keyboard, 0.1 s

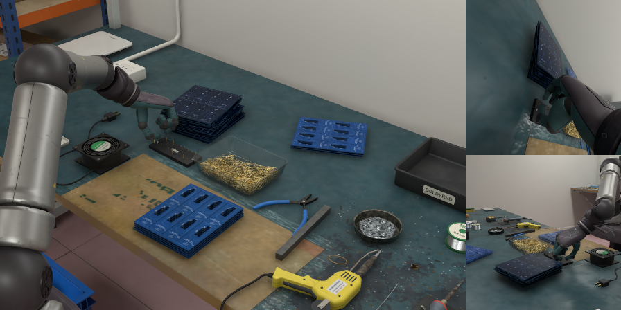R -170 804 1375, 27 94 -23, 77 -7 64, 4, tips 18 33 107, 18 61 107, 6 43 74, -10 40 66, -22 39 59. Base. Camera 821, 0 53 85, 100 1 0

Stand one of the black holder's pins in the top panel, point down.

> x4
